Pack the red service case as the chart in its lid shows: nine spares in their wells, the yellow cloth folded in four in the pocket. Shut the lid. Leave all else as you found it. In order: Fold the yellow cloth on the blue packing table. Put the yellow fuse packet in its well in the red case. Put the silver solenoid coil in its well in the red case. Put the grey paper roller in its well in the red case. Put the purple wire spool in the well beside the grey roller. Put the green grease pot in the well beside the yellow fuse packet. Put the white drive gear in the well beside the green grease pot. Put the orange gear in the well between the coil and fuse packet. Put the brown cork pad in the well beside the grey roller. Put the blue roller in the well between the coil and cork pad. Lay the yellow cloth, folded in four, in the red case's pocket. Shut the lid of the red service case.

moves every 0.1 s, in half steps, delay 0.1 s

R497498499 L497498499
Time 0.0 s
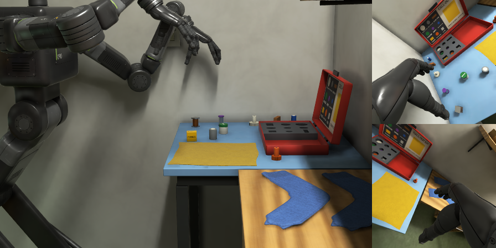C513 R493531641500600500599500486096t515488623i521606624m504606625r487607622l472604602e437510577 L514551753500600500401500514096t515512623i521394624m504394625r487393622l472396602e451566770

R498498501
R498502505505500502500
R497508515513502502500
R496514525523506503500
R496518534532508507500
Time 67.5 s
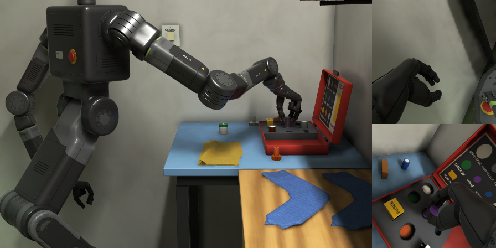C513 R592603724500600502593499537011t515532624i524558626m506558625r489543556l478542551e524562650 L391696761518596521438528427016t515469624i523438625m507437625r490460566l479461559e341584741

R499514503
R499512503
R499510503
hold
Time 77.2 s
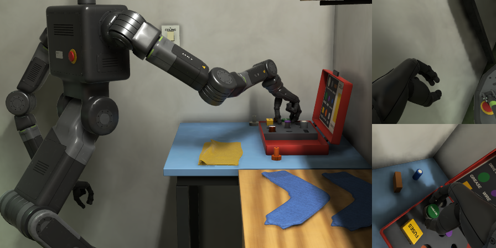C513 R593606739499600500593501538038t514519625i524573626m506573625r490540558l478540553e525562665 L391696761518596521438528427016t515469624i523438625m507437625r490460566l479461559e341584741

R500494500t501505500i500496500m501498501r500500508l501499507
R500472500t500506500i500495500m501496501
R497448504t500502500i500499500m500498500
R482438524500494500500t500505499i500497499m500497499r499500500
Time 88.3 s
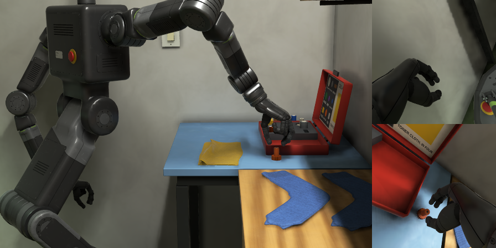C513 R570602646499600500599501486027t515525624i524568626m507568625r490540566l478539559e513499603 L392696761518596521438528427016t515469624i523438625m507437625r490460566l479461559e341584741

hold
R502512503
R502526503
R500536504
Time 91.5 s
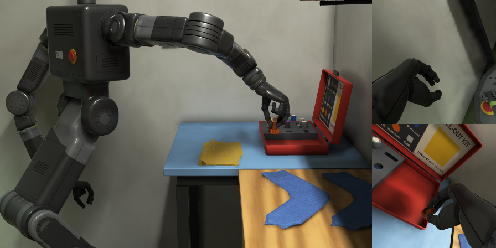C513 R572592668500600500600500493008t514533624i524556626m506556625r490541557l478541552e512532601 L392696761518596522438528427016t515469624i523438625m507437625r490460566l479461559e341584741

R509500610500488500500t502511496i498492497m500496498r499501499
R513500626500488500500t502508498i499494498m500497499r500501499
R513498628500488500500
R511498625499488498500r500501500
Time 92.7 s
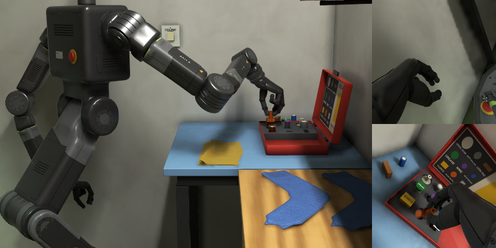C513 R577597725500600500599500512008t515532624i524555626m506556625r490543556l478542551e522566651 L391696761518596521438528427016t515469624i523438625m507437625r490460566l479461559e341584741

R500516500
Rr500500499
Rt502510498m500497499
Rt502508498i498493498m500498499
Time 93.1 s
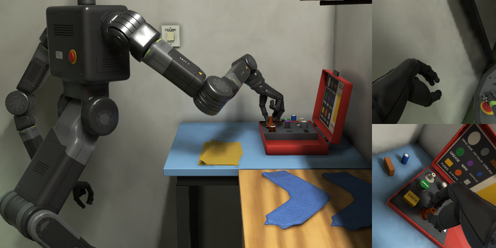C513 R577601725500600500599500512007t515533624i525555626m507556625r490543556l478542551e521566651 L391696761518596521438528427016t515469624i523438625m507437625r490460566l479461559e341584741

R501500502501500497500
R503502501503500496500
R503506501504500495500
R503508501
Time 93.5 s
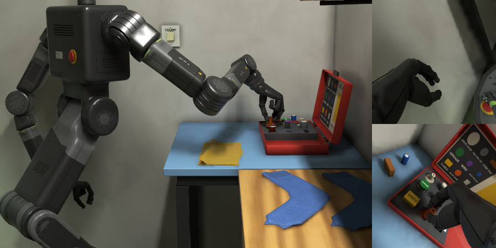C513 R577601725502600502599498512008t515532624i524555626m507556625r490543556l478542551e521567650 L391696761518596521438528427016t515469624i523438625m507437625r490460566l479461559e341584741

R501512502
R501514502
R501518502
R501516502
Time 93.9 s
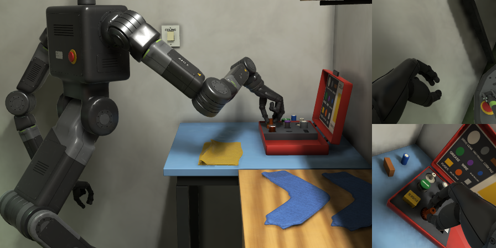C513 R577603725502600502599497512008t515532624i524555626m507556625r490543556l478542551e520568649 L391696761518596521438528427016t515469624i523438625m507437625r490460566l479461559e341584741

R501514502
R501510502
R501508502
hold
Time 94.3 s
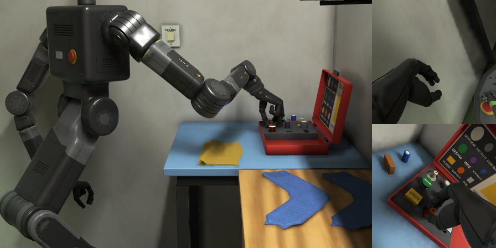C513 R577606725502600502599497512008t515532624i524555626m507556625r490543556l478542551e519568649 L391696761518596521438528427016t515469624i523438625m507437625r490460566l479461559e341584741

hold
Rt502507498i498495498r500500501
Rt501502500i499498500m500499500r499500500
Rt500499500i500501500m500501500r500500499
Rt500499500i500501500m500502500r500500499
Rt500498500i500502500m500502500
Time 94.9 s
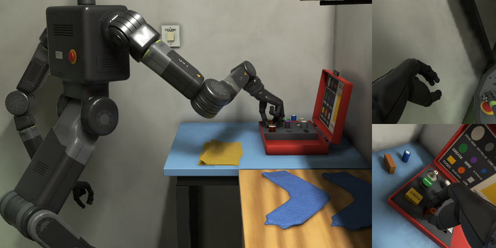C513 R577606725502600502599497512011t514531625i524556626m507558625r490543556l478542551e519568649 L391696761518596521438528427016t515469624i523438625m507437625r490460566l479461559e341584741

Rt500498500i500502500m500503500
Rt500495500i500507500m500506500r500500502l500499501
Rt501497500i500508499m500506500r500497503l500499504
Rt501500500r500498505l500499503
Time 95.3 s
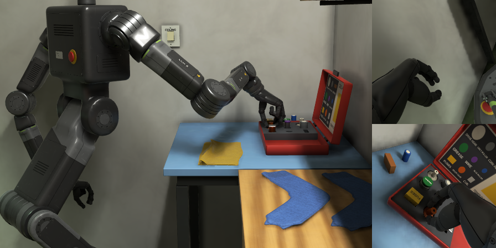C513 R577606725502600502599497512021t515527625i524563626m507563625r490541558l478541553e519569649 L391696761518596521438528427016t515469624i523438625m507437625r490460566l479461559e341584741

Rl501499506
R501494502t500500499i500502500m500502500l501499504e506492499
R502466503t500499500i500502500m499503500r500500502l501499504
R504438507502502499500r500500502
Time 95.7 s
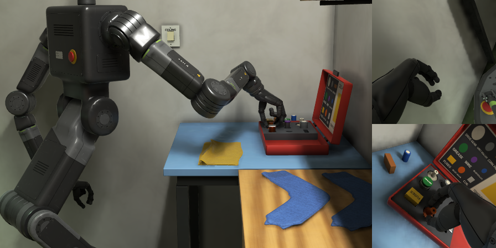C513 R577604725502600502599497512024t515527624i524566625m507566625r490540562l479539558e520567649 L391696761518596521438528427016t515469624i523438625m507437625r490460566l479461559e341584741

R511436531509512500500m500501500r500500502
R515458556519524501500r500500502
R520482576523530501500r500500502
R523494581527534499500r500500502
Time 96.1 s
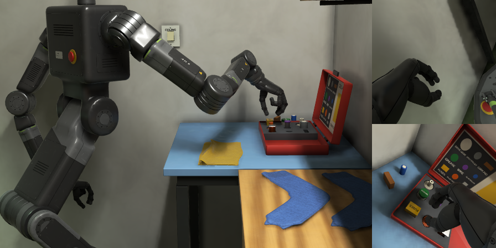C513 R580595736503599514600497497025t515527625i524567625m507568625r490540565l479539560e521567658 L391696761518596521438528427016t515469624i523438625m507437625r490460566l479461559e341584741

R523498581527534499500
R522500579527534499500
R522500579527534499500
R522504579527534499500
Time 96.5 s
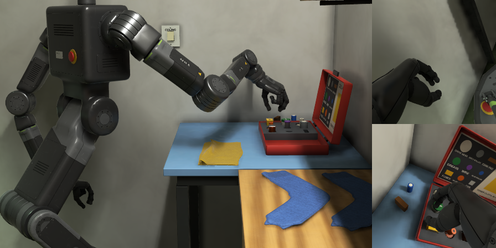C513 R584595749508596528597499477025t515527625i524567625m507568625r490540566l479539560e519568674 L391696761518596521438528427016t515469624i523438625m507437625r490460566l479461559e341584741

R523506581527536499500e488486580
R520514576527534499500e486482577
R516532557520526498500e485490559
R511546535512514498500e482500538
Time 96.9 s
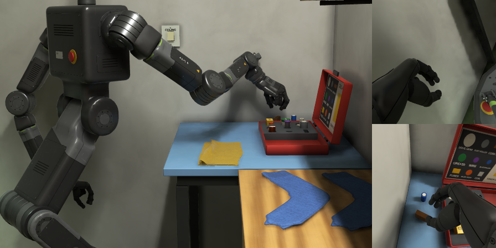C513 R588598764516590541590504457025t515527625i524567625m507568625r490540566l479539560e517565688 L391696761518596521438528427016t515469624i523438625m507437625r490460566l479461559e341584741

R505540513504506500500e488504516
hold
hold
hold
